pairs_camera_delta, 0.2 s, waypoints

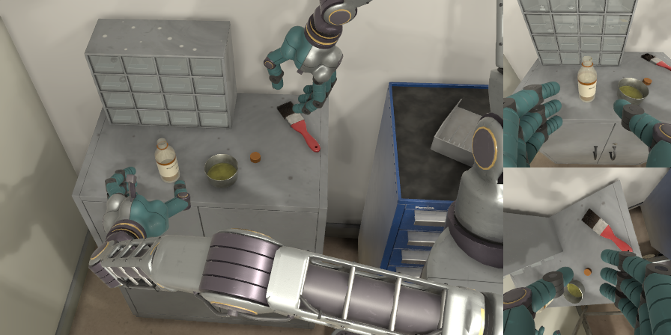R 110 -213 1543, -23 43 88, 87 50 -2, 50, tips 0 -41 232, 37 38 234, 0 38 234, -37 38 234. L -255 51 1486, 9 -43 90, 100 3 -9, 99, tips 0 65 232, 37 -62 235, 0 -62 235, -37 -63 234. Camera 1317, -5 -61 -79

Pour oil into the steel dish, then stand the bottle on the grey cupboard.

R: position x=+0 y=+0 z=+0 grip=-1 thumb thumb_x=+0 thumb_y=+0 thumb_z=+0 index index_x=+0 index_y=+0 index_z=+0 middle middle_x=+0 middle_y=+0 middle_z=+0 ring ring_x=+0 ring_y=+0 ring_z=+0 | L: position x=+1 y=+0 z=+0 grip=+1 thumb thumb_x=+0 thumb_y=+0 thumb_z=+0 index index_x=+0 index_y=+0 index_z=+0 middle middle_x=+0 middle_y=+0 middle_z=+0 ring ring_x=+0 ring_y=+0 ring_z=+0
